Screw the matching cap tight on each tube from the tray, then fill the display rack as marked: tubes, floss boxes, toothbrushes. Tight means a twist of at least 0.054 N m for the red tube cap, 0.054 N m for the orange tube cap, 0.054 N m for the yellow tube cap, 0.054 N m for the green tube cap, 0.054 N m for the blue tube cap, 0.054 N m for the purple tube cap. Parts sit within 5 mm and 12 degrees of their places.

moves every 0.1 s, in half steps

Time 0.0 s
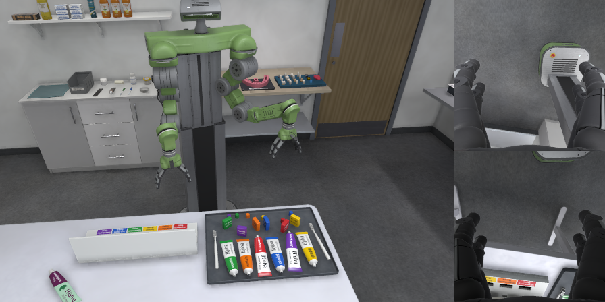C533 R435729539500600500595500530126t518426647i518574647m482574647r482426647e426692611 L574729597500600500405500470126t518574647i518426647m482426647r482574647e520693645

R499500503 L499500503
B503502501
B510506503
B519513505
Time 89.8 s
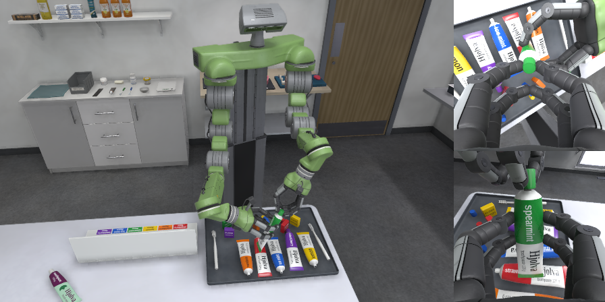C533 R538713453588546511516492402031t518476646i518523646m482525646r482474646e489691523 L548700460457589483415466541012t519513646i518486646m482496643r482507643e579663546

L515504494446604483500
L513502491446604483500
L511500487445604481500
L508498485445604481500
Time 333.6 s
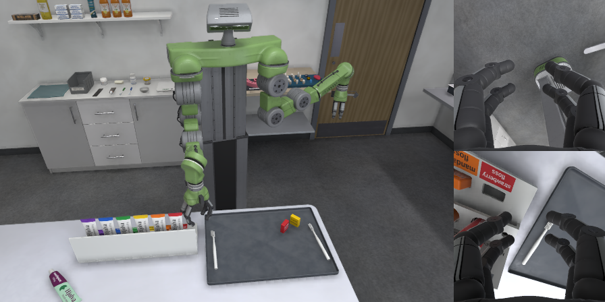C533 R473726477499600494584504554045t519470647i518530647m482530647r482469646e460685554 L654704656500600500474500403040t518528647i518472647m482472646r482528647e589665622

R626512509502478499500
R626510509499478498500
R624508510499478498500
R625506512502480499500
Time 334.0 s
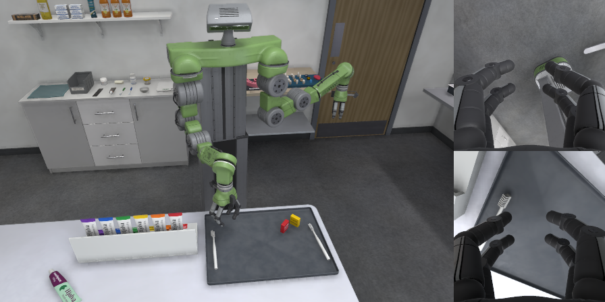C533 R500729479499600495574504567045t519470647i518530647m482530647r482469646e468684550 L654704655500600500474500403040t518528647i518472647m482472646r482528647e589665622

R625504512504482498500
R627502511504484498500
R626502509504484498500
R624498510504488498500
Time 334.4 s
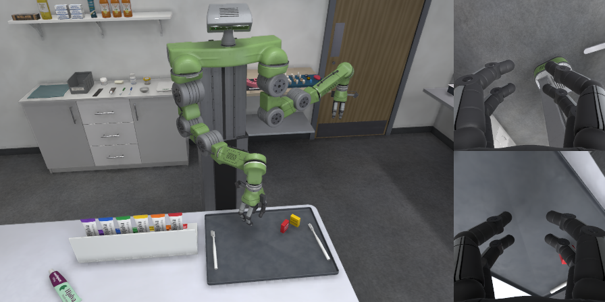C533 R527730481499600498565502576045t519470647i518530647m482530647r482469646e482680543 L654704655500600500474500403040t518528647i518472647m482472646r482528647e589665622

R623492511504492498500
R613486510503494496500
R596482507
R557486507
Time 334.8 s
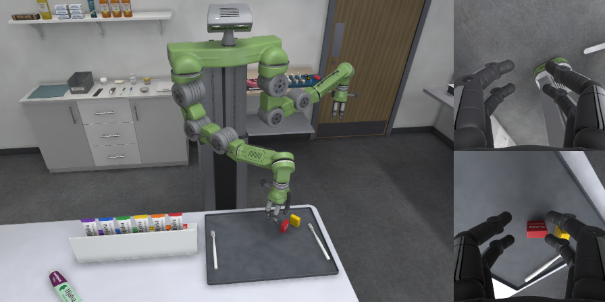C533 R551728483499600500562500579045t519470647i518530647m482530647r482469646e497673537 L654704655500600500474500403040t518528647i518472647m482472646r482528647e588665622

hold
R498496501
hold
R497500499
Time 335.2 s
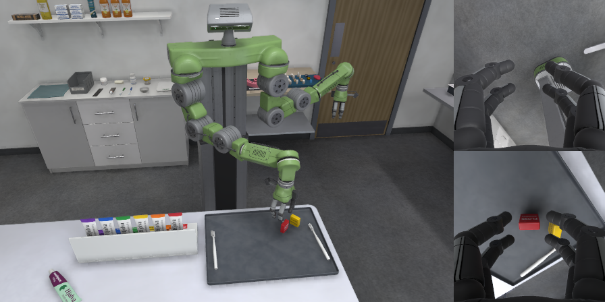C533 R554727484500600500562500579045t519470647i518530647m482530647r482469646e498672537 L654704656500600500474500403040t518528647i518472647m482472646r482528647e588664622

R497520499
R496540500500502500500
R496542502
R496534502
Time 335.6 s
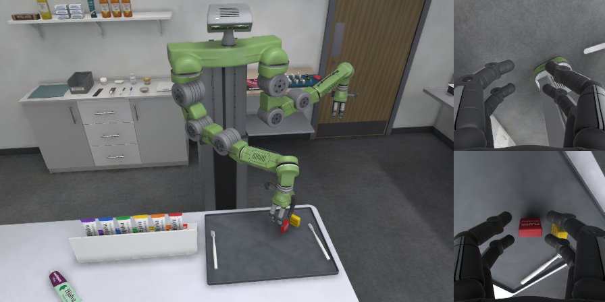C533 R554734483500600500562500578045t519470647i518530647m482530647r482469646e498675537 L654704655500600500474500403040t518528647i518472647m482472646r482528647e588665622

R496522502
R496516502t500503500i500497500m500497500r500502500
R498508501t500505500i500495500m500495500r500505500
R498504501t500502500i500498500m500498500r500502500
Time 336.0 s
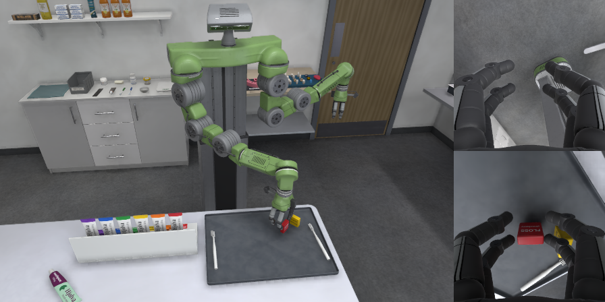C533 R554738483500600500562500578040t519472647i518528647m482528647r482471646e498676537 L654704655500600500474500403040t518528647i518472647m482472646r482528647e588665622

Rt500506498i500492498m500491498r500508498
Rt500501500i500499500m500498500r500501500
Rm500499500r500502500
hold
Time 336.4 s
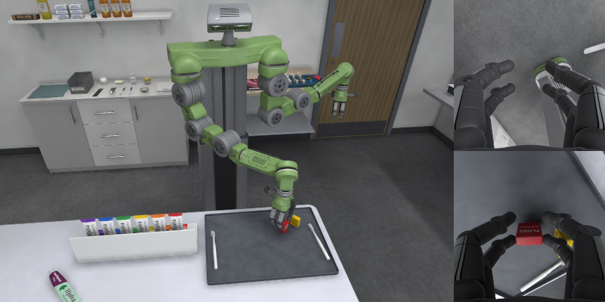C533 R554738483500600500562500578035t519474647i518526647m482527647r482473646e498677537 L654704655500600500474500403040t518528647i518472647m482472646r482528647e588665622

hold
Rr500503500
Rm500498499
Rr500503500
R496496502r500503500
R496480502
R494460501
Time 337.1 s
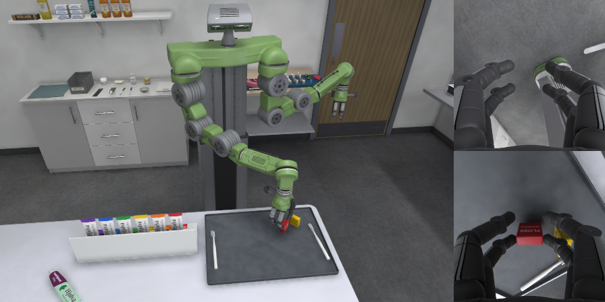C533 R554736483500600500562500578035t519474647i518526647m482527647r482473647e498676537 L654704655500600500474500403040t518528647i518472647m482472646r482528647e588665622

R462452497m500497500r500503500e480498506 Le503498501
R425458494
R392472490r500504499
R371482490m500496499
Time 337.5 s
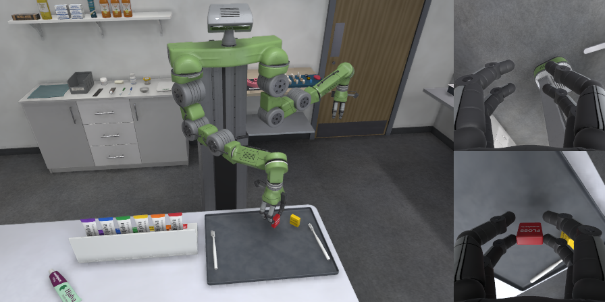C533 R540728482501600499562500578035t519474647i518526647m482527647r482474647e489677539 L654704655500600500474500403040t518528647i518472647m482472646r482528647e588664622

R363492492
R364496493503500501500
R367500494503502501500m500496499
R365500495501506502500
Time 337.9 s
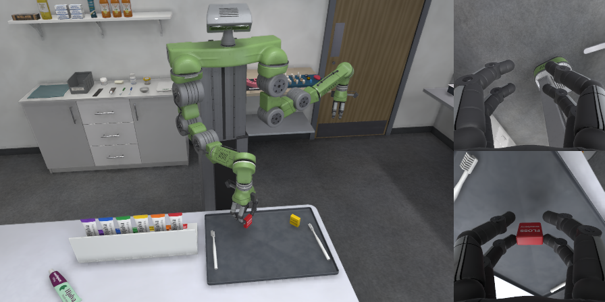C533 R512727480502600500563499578035t519474647i518526647m482527647r482474647e474680545 L654704655500600500474500403040t518528647i518472647m482472646r482528647e589664622

R363502496501522502500m500495499
R364504498501542502500
R363504501501558502500r500504498
R363504501499568503500
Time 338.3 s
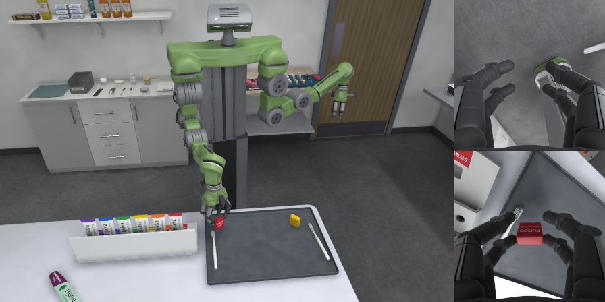C533 R484727479502600500581499558035t519474647i518526647m482527647r482474647e463681552 L654704655500600500474500403040t518528647i518472647m482472646r482528647e589664622

R362504503499570503500
R367506503499566503500m500495499
R382510502501552502500
R403512500501536502500r500505499
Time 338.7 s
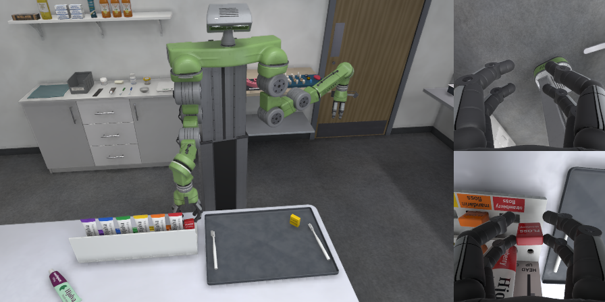C533 R457728480501600499599499516035t519474647i518526647m482526647r482474646e456681555 L654704656500600500474500403040t518528647i518472647m482472646r482528647e589664622

R441510499501518502500
Rm500494499
R496500500
Rr500505500
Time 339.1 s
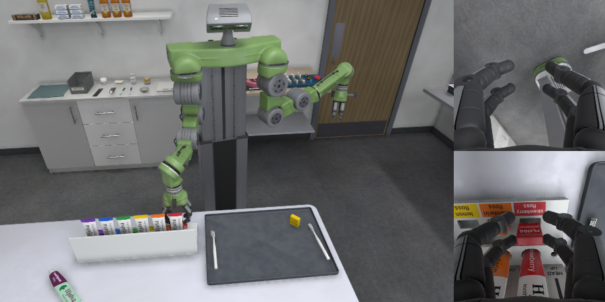C533 R449730480500600500600500508035t519474647i518526647m482526647r482474646e454682555 L654704655500600500474500403040t518528647i518472647m482472646r482528647e589664622

R498500501498500501500
R499506503494500501500
R500512504489500501500r500506499
R500520504
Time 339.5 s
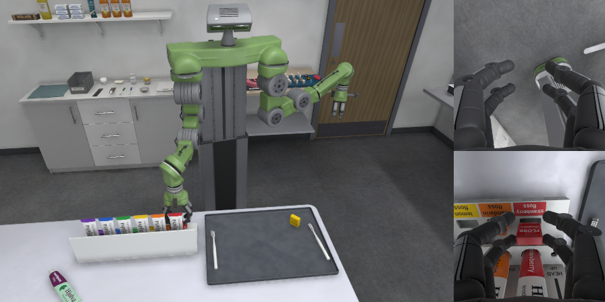C533 R449731480500600495600501508035t519474647i518526647m482526647r482473647e455684558 L654704655500600500474500403040t518528647i518472647m482472646r482528647e589664622

R500526504
R498524501
R498520501t500498500i500502500m500496499r500505499
R497512499t500496500i500504500m500500499r500501499
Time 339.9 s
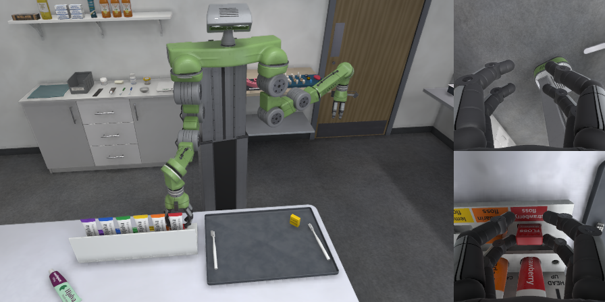C533 R450736480499600495600501508036t519474647i518526647m482526647r482473647e455686559 L654704656500600500474500403040t518528647i518472647m482472646r482528647e589664622

R498510501i500504500
Rm500501499r500500499
Rm500501499r500499499
Rm500501499
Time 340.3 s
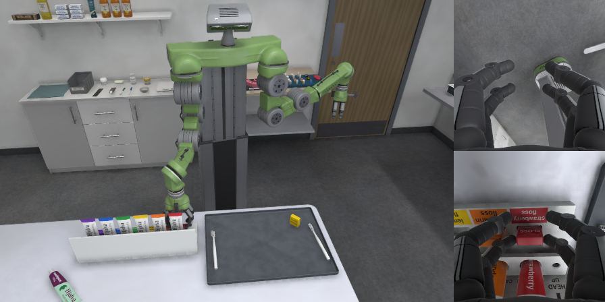C533 R450737480499600495600501508043t519470647i518530647m482528646r482473646e455687559 L654704656500600500474500403040t518528647i518472647m482472646r482528647e589664622

R497500499m500502500r500498500
Re500516500
Rm500502501r500498501e499514498
R498498501
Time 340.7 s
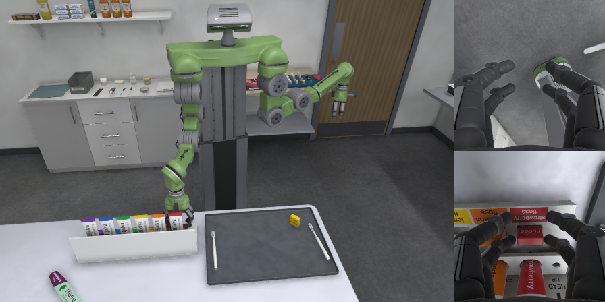C533 R450737480500600494600501508043t519470647i518530647m482529646r482471646e455688559 L654704656500600500474500403040t518528647i518472647m482472646r482528647e589664622

R497480504
R502460504500498500500e501490497
R523442502501478502500
R552434496499454503500t500498500i500502500m500501500r500498500
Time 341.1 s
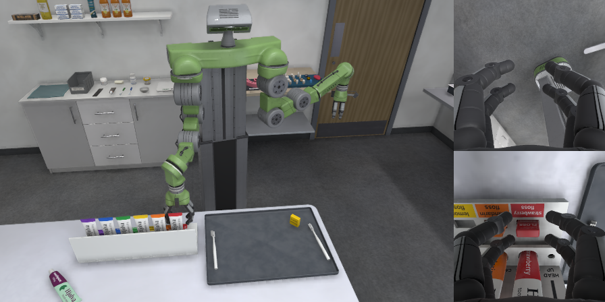C533 R452730480499600494599502514043t519470647i518530647m482530646r482470647e455686558 L654704656500600500474500403040t518528647i518472647m482472646r482528647e589665622

R588448495500428504500t500496500i500504500m500503500r500496500
R616470494502410504500
R629488497503398505500i500502500
R631496500502390504500r500499500
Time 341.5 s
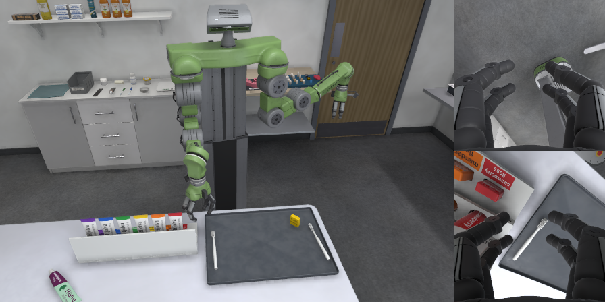C533 R475722479499600494572505570050t519467647i518533647m482533646r482467647e461683554 L654704656500600500474500403040t518528647i518472647m482472646r482528647e589665622

R628502504502388504500
R627504507500386504500
R628506508500388504500e548504475
R628506508501390502500
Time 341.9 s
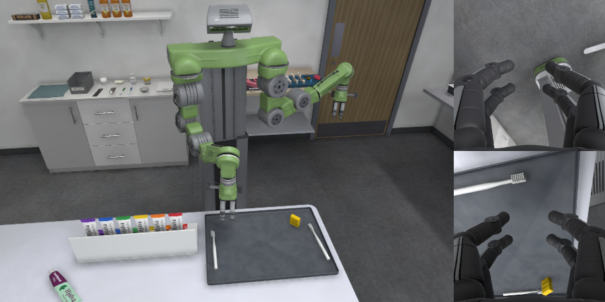C533 R503723480499600495495505600050t519467647i518533647m482533646r482467647e470685549 L654704655500600500474500403040t518528647i518472647m482472646r482528647e589665622

R629508510501396502500
R629508510501406502500
R629508510503426501500
R631508509504446500500
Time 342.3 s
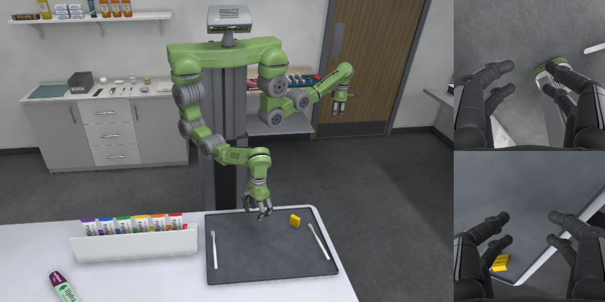C533 R531724482499600496433502574050t519466647i518533647m482533646r482467647e485684542 L654704655500600500474500403040t518528647i518472647m482472646r482528647e589665622

R630508512505472497500
R629508510504490495500
R617506509503500496500
R598502508
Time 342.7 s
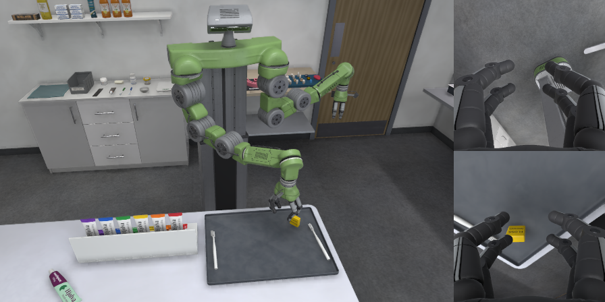C533 R559726484499600501423499564050t519466647i518533647m482533646r482467647e502677535 L654704655500600500474500403040t518528647i518472647m482472646r482528647e588665622

R559500506
R519500502
hold
hold
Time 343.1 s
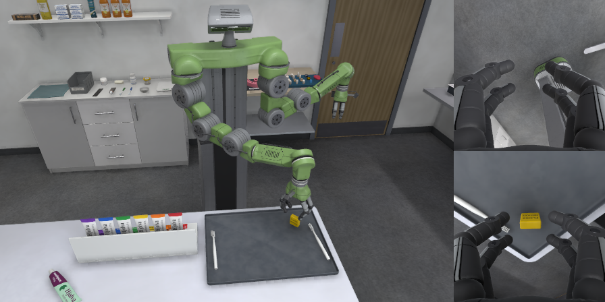C533 R567727485500600500424500565050t519466647i518533647m482533646r482467647e507674534 L654704655500600500474500403040t518528647i518472647m482472646r482528647e588665622

hold
hold
R497522499
R497542499
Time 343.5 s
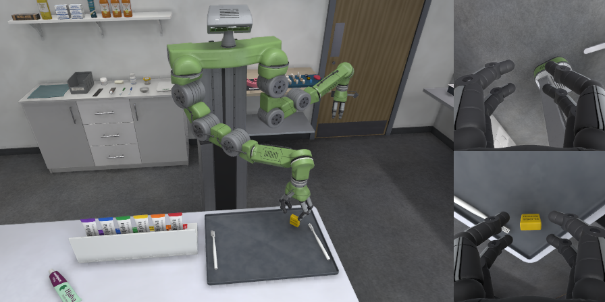C533 R567728485500600500424500565050t519466647i518533647m482533646r482467647e507674534 L654704655500600500474500403040t518528647i518472647m482472646r482528647e588665622

R496546500
R497534499
R496524502
R496516502t500503500i500497500m500497500r500503500
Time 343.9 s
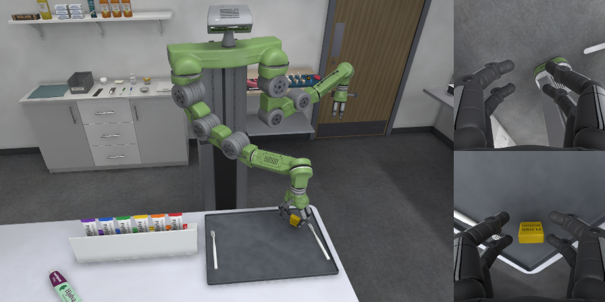C533 R567737485500600500424500565050t519466647i518533647m482533646r482467647e507678534 L654704655500600500474500403040t518528647i518472647m482472646r482528647e588665622

Rt500505500i500495500m500495500r500505500
R498502501t500506500i500495500r500505500
Rt500505500i500495500m500495500r500505500
Rt500503499i500496499r500504499
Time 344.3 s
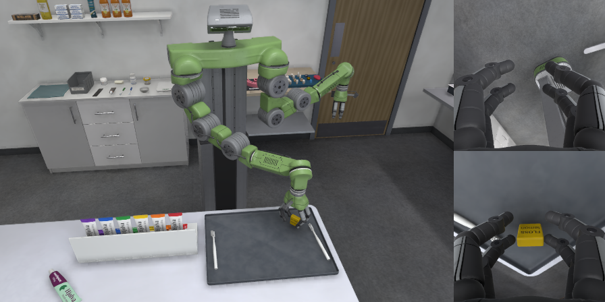C533 R567738485500600500424500565040t519472647i518528647m482528646r482471647e507678534 L654704655500600500474500403040t518528647i518472647m482472646r482528647e588665622

Rt500507498i500490498m500490498r500510498
Rt500502500i500498500m500498500r500502500
Rt500505499i500493498m500492498r500508498
Rt500497501i500503501m500499500r500501500
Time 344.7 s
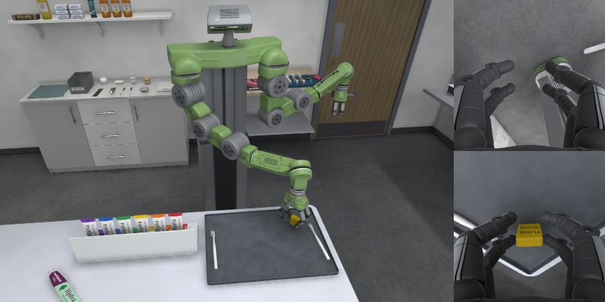C533 R566738484501600500424500565030t519477646i518523646m482526646r482473647e507678534 L654704655500600500474500403040t518528647i518472647m482472646r482528647e588665622

Ri500503501
hold
R496496502
R496480502r500502500
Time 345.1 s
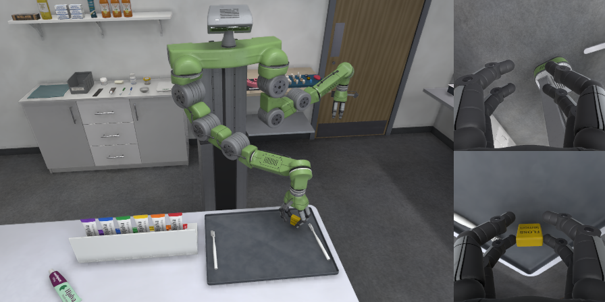C533 R566738485501600500424500565035t519474647i518525647m482527647r482473647e507678534 L654704655500600500474500403040t518528647i518472647m482472646r482528647e588665622

R494460501m500498500
R463452494r500503500
R427456486499502503500
R398462481499510503500m500497500
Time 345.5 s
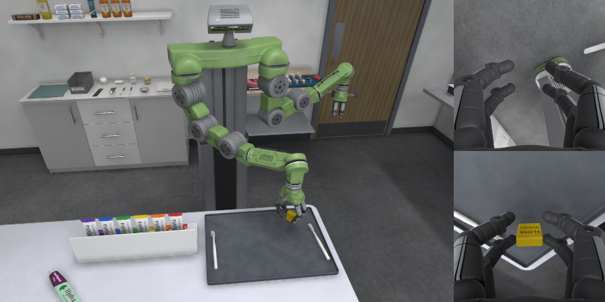C533 R559729483500600499424501565035t519474647i518525647m482527647r482473647e502678535 L654704655500600500474500403040t518528647i518472647m482472646r482528647e588665622

R381464478499524503500
R373468480497542504500r500503499
R371472481497558504500
R371476485497572504500m500496499
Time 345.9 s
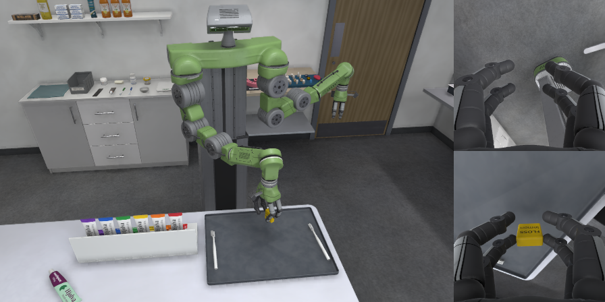C533 R534722478499600497446502584035t519474647i518525647m482527647r482474647e488680538 L654704655500600500474500403040t518528647i518472647m482472646r482528647e588665622

R372476487495580503500r500503499
R370478488495586503500
R369482491496590500500r500504499
R368484493496592500500m500496499
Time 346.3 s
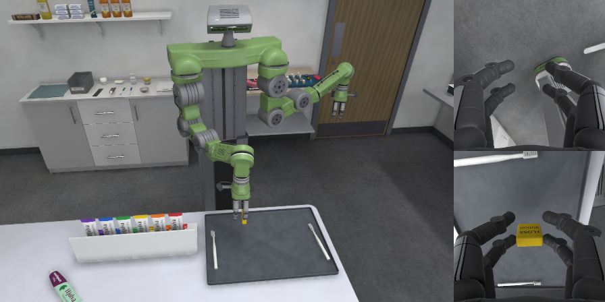C533 R507718476497600495505505600035t519474647i518525647m482527647r482473647e474678544 L654704655500600500474500403040t518528647i518472647m482472646r482528647e589665622

R369486495496594500500
R368488498496594497500m500496498
R368490501498594496500
R367492503498590496500
